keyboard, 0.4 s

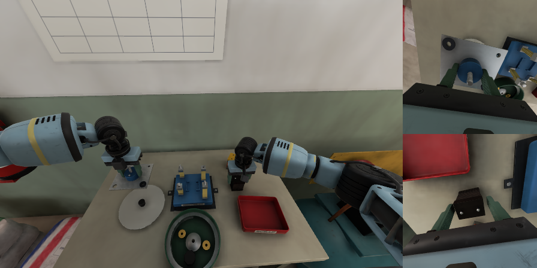R 176 564 380, 1 100 0, -100 1 -7, 75. L -274 442 330, 0 100 1, 100 0 5, 52. Base. Camera 624, 0 60 80, 100 0 0

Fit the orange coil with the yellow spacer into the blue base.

R> a1 r43 w18 q8 L> x10
